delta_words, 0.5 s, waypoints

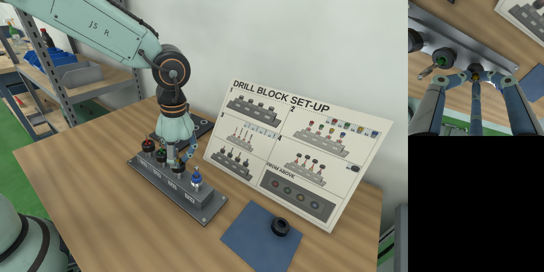R -68 365 386, 0 100 0, 75 0 -66, 18, tips 0 -18 147, 13 8 146, -15 9 146. Base. Camera 481, 1 59 80, 100 -1 0

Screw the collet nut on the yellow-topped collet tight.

R down 6 away 1 cw 63 open 5t500502499i506504502m497500502 B500500500
